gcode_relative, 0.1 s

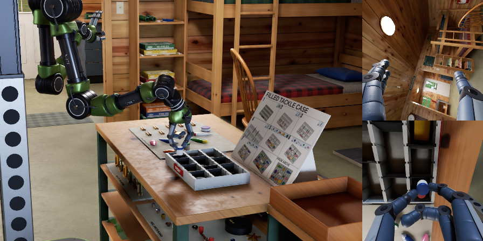R 456 -479 86, -3 -2 -100, -99 -11 3, 0, tips 0 -18 145, 12 19 147, -12 -22 97. L 410 586 433, 64 71 29, 19 22 -96, 126, tips 0 75 145, 12 -74 147, -12 -74 147. Base. Camera -250 -2331 718, 35 90 -26, 93 -36 1

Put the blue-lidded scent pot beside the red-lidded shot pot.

T1 G91 G1 X0.4 Y1.0 Z-2.5 A0.0 B0.0 C0.0 S0.3
